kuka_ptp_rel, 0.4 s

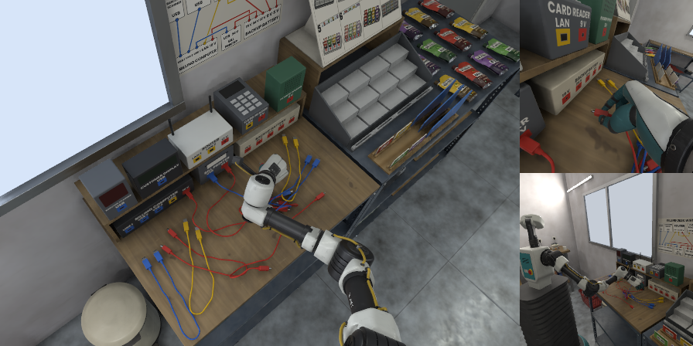R joints 8 48 79 -6 -82 117, 397 -696 878, 30 -34 -89, -40 -89 21, 0, tips 15 36 124, 16 57 126, 7 45 63, -10 42 56, -22 41 51. Torso joints 332. Base. Camera 228 -53 1967, 14 -49 -86, -93 -35 5

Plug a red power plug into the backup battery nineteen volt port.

PTP_REL {A1 8.17, A2 -2.00, A3 -11.11, A4 1.66, A5 9.50, A6 3.53}
GRIP(0.3)
